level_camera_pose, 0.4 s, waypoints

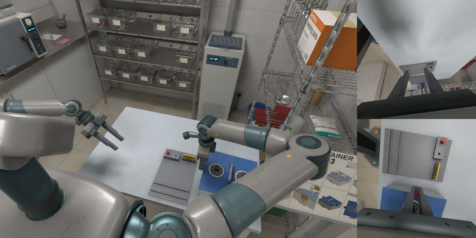R 128 808 563, 1 100 1, 25 -1 97, 14. L -281 754 644, 69 70 -18, 25 0 97, 50. Base. Camera 912, 1 68 74, 100 -2 0
R532702391501600501525499597014 L430689411569570482525500597050 B500500500

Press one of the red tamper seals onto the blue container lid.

R532707390500600500525500597009
